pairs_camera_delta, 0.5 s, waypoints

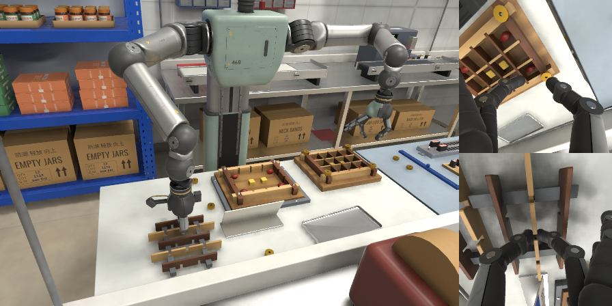R -144 226 943, -6 82 56, -30 -55 78, 0, tips 0 -10 144, 23 89 139, 0 7 147, -23 90 140. L 573 -71 1248, -5 86 50, 94 21 -28, 28, tips 0 24 145, 23 -101 131, 0 -22 147, -23 -103 129. Base. Camera 713, 4 -86 -50

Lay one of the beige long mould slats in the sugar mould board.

R: position x=+24 y=-57 z=-8 thumb thumb_x=+0 thumb_y=+12 thumb_z=-6 index index_x=+0 index_y=-7 index_z=+4 middle middle_x=+0 middle_y=-19 middle_z=-9 ring ring_x=+0 ring_y=-9 ring_z=+4 | L: position x=+0 y=+0 z=+0 grip=-1 thumb thumb_x=+0 thumb_y=+0 thumb_z=+0 index index_x=+0 index_y=-3 index_z=-3 middle middle_x=+0 middle_y=+1 middle_z=+0 ring ring_x=+0 ring_y=-1 ring_z=+0 | base forward=+0 left=+0 turn_left=+0.0
